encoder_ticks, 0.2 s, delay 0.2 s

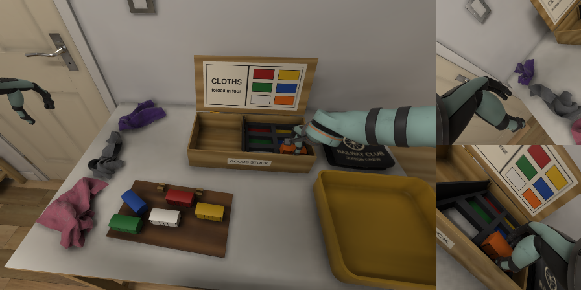R joints 97 55 -107 91 -138 50 -111, 614 -191 78, 0 0 -100, 100 0 0, 28, tips 13 19 104, 18 59 105, 3 59 106. L joints 58 98 -48 85 117 -63 18, 540 509 242, 0 0 -100, -100 7 0, 50, tips 13 -8 105, 18 -70 106, 4 -70 105. Torso joints 220. Base. Head 5 38. Camera 159 9 563, 68 7 -73, 9 -100 -1
3156,2670,827,3086,480,2614,781,28,13,19,104,18,59,105,3,59,106,2709,3159,1503,3016,3376,1336,2255,50,13,-8,105,18,-70,106,4,-70,105,220,0,0,2048,2105,2481

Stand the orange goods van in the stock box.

3155,2670,827,3083,482,2612,779,13,14,29,103,18,53,104,3,55,104,2710,3159,1504,3016,3376,1336,2256,50,13,-8,105,18,-70,106,4,-70,105,220,0,0,2048,2105,2481
